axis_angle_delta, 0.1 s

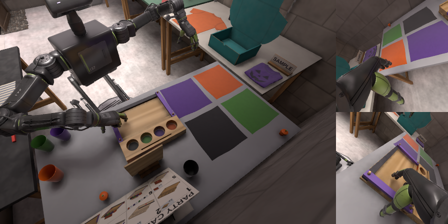R 436 -168 46, -2 0 -100, 15 99 0, 96, tips 15 -12 123, 24 106 124, 6 106 125, -10 40 66, -21 39 60. L 367 472 165, 0 -1 -100, -100 -9 0, 96, tips 15 12 123, 21 -106 124, 4 -106 125, -13 -107 122, -28 -104 102. Base. Camera 885 -260 725, -37 41 -83, 73 69 1

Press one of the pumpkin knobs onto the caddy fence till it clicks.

right position: 0.2 -0.1 1.6; rotation: -0.03 -0.02 -1.00 0.8; thumb: 0.0 0.0 0.0; index: 0.0 0.0 0.0; middle: 0.0 0.0 0.0; ring: 0.0 0.0 0.0; little: 0.0 0.1 0.0
left position: 0.0 0.0 0.0
